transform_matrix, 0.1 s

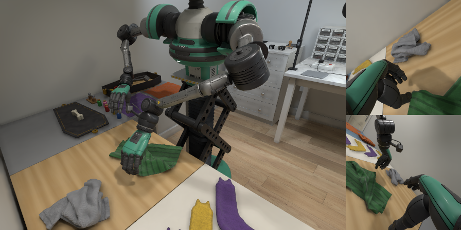R 377 -142 892, 39 31 -87, 67 55 50, 96, tips 15 -12 123, 21 106 124, 4 106 125, -13 107 122, -28 104 102. L 514 123 821, 3 0 -100, -98 -17 -3, 30, tips 15 -24 124, 21 -69 125, 4 -70 125, -12 -70 122, -28 -72 109. Base. Camera 772 616 1330, -59 -63 -50, -71 70 -5
right matrix: -0.630 0.672 0.389 0.377 0.777 0.549 0.308 -0.142 -0.007 0.497 -0.868 0.892; gripper: 0.096; thumb: 0.015 -0.012 0.123; index: 0.021 0.106 0.124; middle: 0.004 0.106 0.125; ring: -0.013 0.107 0.122; little: -0.028 0.104 0.102
left matrix: 0.170 -0.985 0.034 0.514 -0.985 -0.170 0.005 0.123 0.001 -0.035 -0.999 0.821; gripper: 0.030; thumb: 0.015 -0.024 0.124; index: 0.021 -0.069 0.125; middle: 0.004 -0.070 0.125; ring: -0.012 -0.070 0.122; little: -0.028 -0.072 0.109
base: 0.000 0.000 0.000

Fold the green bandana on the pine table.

right matrix: -0.630 0.672 0.389 0.377 0.776 0.550 0.308 -0.142 -0.007 0.497 -0.868 0.892; index: 0.021 0.106 0.125; little: -0.028 0.105 0.102
left matrix: 0.170 -0.985 0.025 0.514 -0.985 -0.170 0.005 0.123 0.000 -0.026 -1.000 0.807; thumb: 0.015 -0.025 0.125; ring: -0.012 -0.069 0.122; little: -0.027 -0.072 0.110
